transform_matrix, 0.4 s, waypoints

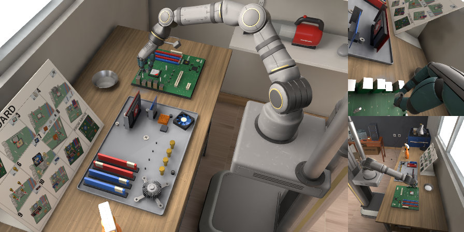R 580 -107 70, -1 1 -100, 66 75 0, 1, tips 13 29 105, 13 49 106, 5 37 56. Base. Camera 207 797 926, 18 -63 -76, -95 -31 3
matrix: -0.750 0.661 -0.008 0.580 0.661 0.750 0.011 -0.107 0.013 0.003 -1.000 0.070; gripper: 0.001; thumb: 0.013 0.029 0.105; index: 0.013 0.049 0.106; middle: 0.005 0.037 0.056
base: 0.000 0.000 0.000

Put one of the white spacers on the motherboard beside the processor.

matrix: -0.726 0.687 -0.003 0.602 0.687 0.726 0.003 -0.117 0.004 0.000 -1.000 0.058; gripper: 0.000; thumb: 0.014 0.035 0.103; index: 0.014 0.042 0.104; middle: 0.005 0.036 0.057
